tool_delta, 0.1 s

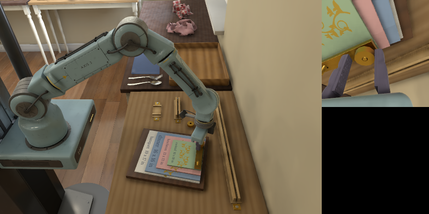R 133 753 672, 0 100 0, 44 0 90, 39. Base. Camera 819, -2 65 76, 100 4 0

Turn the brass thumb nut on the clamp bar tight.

R508499500500500447500 B500500500
